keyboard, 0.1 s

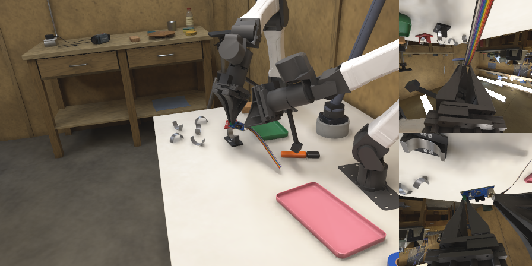R 65 404 930, -35 86 -37, 73 0 -69, 6. L 110 400 879, -72 40 56, -67 -20 -71, 16. Camera 517, -3 43 90, 100 8 0

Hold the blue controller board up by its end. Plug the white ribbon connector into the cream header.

R> x6 L> d1 r1 i1 x10
